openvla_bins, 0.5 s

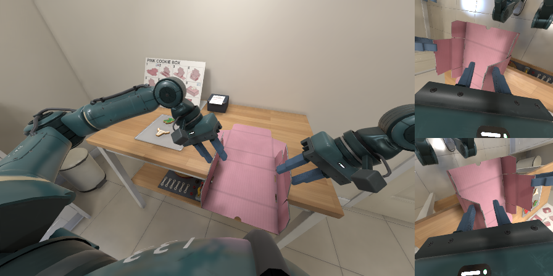R 207 93 351, -51 53 68, -80 -59 -14, 41. L 24 54 397, 51 76 40, -79 24 56, 40. Base. Head 19 40. Camera 447, 0 -76 -65

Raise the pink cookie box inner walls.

197 163 126 128 128 128 94 60 132 162 128 128 128 93 128 128 128 128 128
